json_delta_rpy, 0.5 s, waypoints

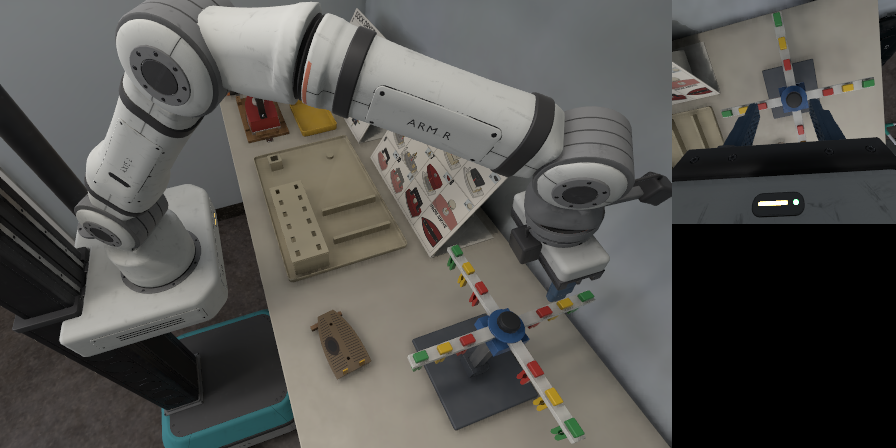R 636 -358 377, 28 -1 -96, -12 -99 -2, 60. Base. Camera 305 -519 811, 16 60 -78, 95 -31 -4

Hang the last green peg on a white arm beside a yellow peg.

{"arm": {"position": {"x": -97.6, "y": 7.8, "z": 70.7}, "rotation": {"roll": -0.3, "pitch": 6.2, "yaw": -5.7}}, "base": {"forward": -0.1, "left": 0.0, "turn_left": 0.0}}
